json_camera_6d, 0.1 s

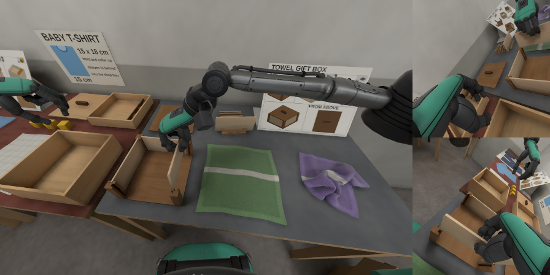R -80 32 400, 2 71 70, -100 -3 6, 3, tips 15 39 123, 22 57 122, 4 56 121, -10 40 66, -21 39 59. L -436 -63 395, 15 56 81, -71 63 -30, 32, tips 15 -23 124, 24 -71 126, 6 -70 125, -10 -40 66, -21 -39 59. Base. Head -3 40. Camera 489, 1 -67 -74
{"right": {"position": [-0.080, 0.032, 0.400], "rotation": [-0.060, 0.699, -0.712, -0.998, -0.026, 0.058], "gripper": 0.003, "thumb": [0.015, 0.039, 0.123], "index": [0.022, 0.057, 0.122], "middle": [0.004, 0.056, 0.121], "ring": [-0.010, 0.040, 0.066], "little": [-0.021, 0.039, 0.059]}, "left": {"position": [-0.436, -0.063, 0.395], "rotation": [0.683, 0.535, -0.497, -0.715, 0.630, -0.302], "gripper": 0.032, "thumb": [0.015, -0.023, 0.124], "index": [0.024, -0.071, 0.126], "middle": [0.006, -0.070, 0.125], "ring": [-0.010, -0.040, 0.066], "little": [-0.021, -0.039, 0.059]}, "base": [0.000, 0.000, 0.000], "head": [-0.045, 0.700]}

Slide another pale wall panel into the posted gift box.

{"right": {"position": [-0.079, 0.035, 0.403], "rotation": [-0.070, 0.700, -0.711, -0.996, -0.015, 0.083], "gripper": 0.000, "thumb": [0.016, 0.048, 0.120], "index": [0.022, 0.052, 0.121], "middle": [0.004, 0.052, 0.119], "ring": [-0.010, 0.040, 0.066], "little": [-0.021, 0.039, 0.060]}, "left": {"position": [-0.436, -0.063, 0.395], "rotation": [0.683, 0.535, -0.497, -0.715, 0.630, -0.302], "gripper": 0.033, "thumb": [0.015, -0.023, 0.124], "index": [0.024, -0.070, 0.125], "middle": [0.006, -0.070, 0.125], "ring": [-0.010, -0.041, 0.066], "little": [-0.021, -0.039, 0.060]}, "base": [0.000, 0.000, 0.000], "head": [-0.045, 0.700]}
